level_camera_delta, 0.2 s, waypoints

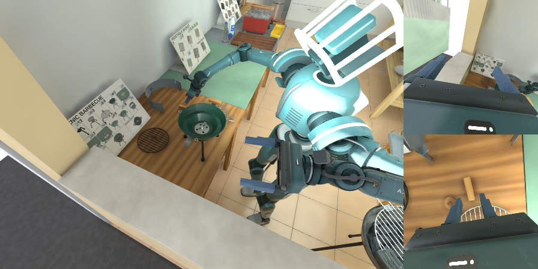R -86 850 968, -38 91 17, 39 -1 92, 41. L 113 410 247, -97 7 23, 23 -1 97, 110. Base. Camera 941, 0 78 62, 100 0 0

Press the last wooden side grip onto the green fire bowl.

R497510502500499501500 L500500500 B500500500
